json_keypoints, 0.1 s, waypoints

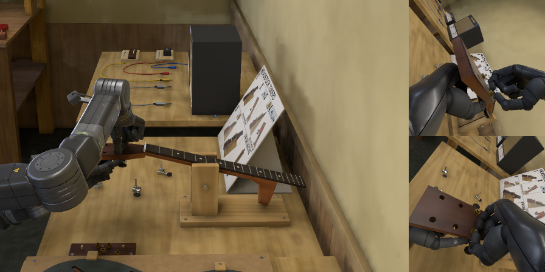R 538 -8 195, -1 0 -100, 47 88 -1, 1, tips 18 35 106, 18 58 108, 7 44 67, -10 41 60, -21 41 54. L 525 -3 172, 92 -29 28, -30 -95 0, 5, tips 15 -32 124, 16 -59 126, 7 -45 63, -10 -43 56, -22 -42 51. Base. Camera 295 -1468 865, 28 88 -39, 96 -30 2
{"right": {"points": [538.9, -7.8, 315.1, 532.9, -17.6, 195.2, 542.8, 1.0, 195.0], "thumb": [17.6, 34.8, 106.1], "index": [18.4, 57.9, 107.5], "middle": [6.7, 43.7, 66.5], "ring": [-9.6, 41.0, 59.7], "little": [-21.5, 40.6, 54.1]}, "left": {"points": [414.9, 31.3, 138.4, 521.2, -15.1, 171.6, 528.8, 8.8, 171.6], "thumb": [15.5, -31.8, 124.4], "index": [15.6, -59.1, 125.6], "middle": [6.5, -44.8, 62.7], "ring": [-10.0, -43.1, 56.2], "little": [-22.1, -42.2, 51.1]}, "base": [0.0, 0.0, 0.000]}

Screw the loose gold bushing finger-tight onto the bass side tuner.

{"right": {"points": [537.7, -9.1, 313.1, 528.0, -13.7, 193.2, 546.7, -5.4, 193.1], "thumb": [18.7, 44.8, 101.0], "index": [20.4, 47.9, 102.5], "middle": [6.6, 43.7, 66.4], "ring": [-9.7, 40.2, 59.8], "little": [-21.2, 40.6, 53.9]}, "left": {"points": [414.8, 31.3, 141.5, 522.2, -12.6, 173.7, 528.2, 6.5, 173.7], "thumb": [22.8, -51.2, 117.5], "index": [18.6, -42.1, 119.4], "middle": [6.4, -45.0, 63.4], "ring": [-10.1, -43.3, 56.1], "little": [-21.4, -41.3, 50.7]}, "base": [0.2, 0.1, 0.000]}
